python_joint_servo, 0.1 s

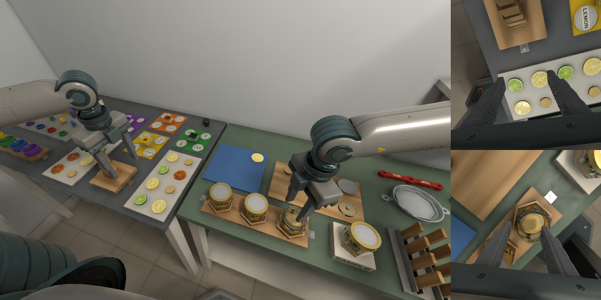R joints 106 25 -110 129 -87 71 -22, 433 -73 101, 0 0 -100, -83 -55 0, 52. L joints 99 90 -95 132 92 -92 126, 379 467 131, 0 0 -100, 99 -11 0, 74. Torso joints 707. Base. Head 20 45. Camera 131 29 584, 66 24 -71, 34 -94 0
right.servo_j([1.847, 0.436, -1.924, 2.254, -1.518, 1.234, -0.389])
right.gripper.move(0.052)
left.servo_j([1.725, 1.565, -1.664, 2.306, 1.605, -1.613, 2.202])
left.gripper.move(0.074)
torso.move(0.707)
base.move(0.000, 0.000, 0.000)
head.move(0.348, 0.785)

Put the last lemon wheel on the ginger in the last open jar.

right.servo_j([1.836, 0.367, -1.902, 2.073, -1.466, 1.249, -0.505])
right.gripper.move(0.061)
left.servo_j([1.724, 1.565, -1.665, 2.304, 1.605, -1.612, 2.200])
